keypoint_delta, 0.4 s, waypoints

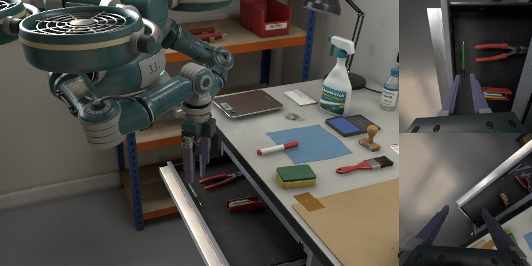R -11 584 877, 0 100 0, 43 0 91, 80. L -15 807 1170, 2 100 -3, 91 0 42, 22. Camera 895, -1 49 87, 100 1 0

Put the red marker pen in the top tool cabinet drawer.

R500500500 L521422504525497512517496452
